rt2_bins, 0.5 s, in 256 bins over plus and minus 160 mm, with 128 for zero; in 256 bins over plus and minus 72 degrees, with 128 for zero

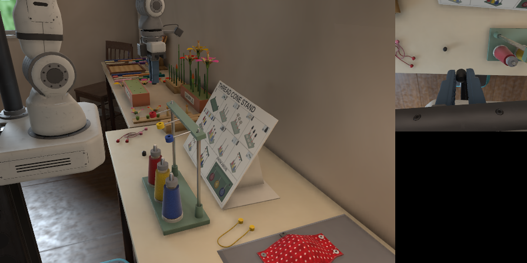R 357 89 316, 0 1 -100, 13 -99 -1, 15. Base. Camera 156 -894 576, 31 86 -41, 94 -34 1

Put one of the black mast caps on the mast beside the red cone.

0 145 42 138 128 128 117 236 128 128 128
